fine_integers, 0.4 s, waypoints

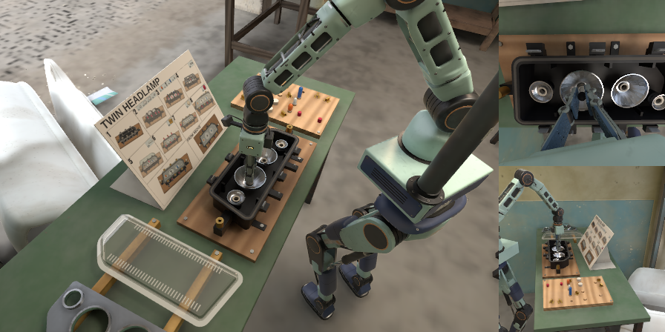R 247 436 62, -1 0 -100, 75 -67 0, 14. Base. Camera -259 779 765, 56 -37 -74, -49 -87 6
24749,43612,6165,-28669,-12844,86,1450,0,0,0

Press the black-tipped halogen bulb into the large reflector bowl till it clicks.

24747,43607,6165,-28731,-12869,41,2471,-58,2,0
